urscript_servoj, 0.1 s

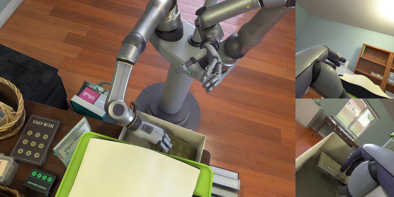R joints -18 86 38 -132 -66 66, 568 241 69, -3 43 -90, -31 86 42, 35, tips 16 24 137, 25 76 138, 6 76 138, -14 76 134. L joints -42 7 140 60 -89 8, 443 205 408, 97 -9 -24, -21 -83 -52, 106, tips 17 12 136, 28 -115 137, 6 -116 138, -18 -116 134. Camera 927 358 1033, -44 -27 -86, -66 75 10
servoj([-0.3169, 1.5070, 0.6572, -2.3044, -1.1474, 1.1457]) # right
rq_move(170) # right
set_thumb([0.016, 0.024, 0.137]) # right
set_index([0.025, 0.076, 0.138]) # right
set_middle([0.006, 0.076, 0.138]) # right
set_ring([-0.014, 0.076, 0.134]) # right
servoj([-0.7339, 0.1249, 2.4426, 1.0477, -1.5557, 0.1342]) # left
rq_move(0) # left
set_thumb([0.017, 0.012, 0.136]) # left
set_index([0.028, -0.115, 0.137]) # left
set_middle([0.006, -0.116, 0.138]) # left
set_ring([-0.018, -0.116, 0.134]) # left

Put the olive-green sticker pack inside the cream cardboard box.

servoj([-0.3166, 1.5208, 0.6544, -2.3443, -1.1073, 1.1903]) # right
rq_move(141) # right
set_thumb([0.016, 0.018, 0.137]) # right
set_index([0.025, 0.080, 0.138]) # right
set_middle([0.005, 0.080, 0.138]) # right
set_ring([-0.015, 0.081, 0.134]) # right
